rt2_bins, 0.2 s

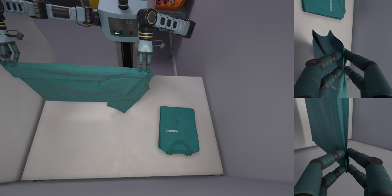R 548 -483 490, 60 -1 -80, 80 0 60, 1, tips 18 -3 130, 19 14 133, -19 15 132, -19 -2 130. L 548 127 483, 59 0 -80, 80 0 59, 0, tips 19 8 132, 19 -9 132, -19 -7 132, -19 9 132. Base. Camera 984 83 1056, -43 9 -90, 2 100 9

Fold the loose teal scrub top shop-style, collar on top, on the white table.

0 114 128 117 128 137 128 255 128 128 128 128 128 128 128 128 128 128 128 128 115 128 116 128 138 128 255 128 128 128 128 128 128 128 128 128 128 128 128 128 128 128
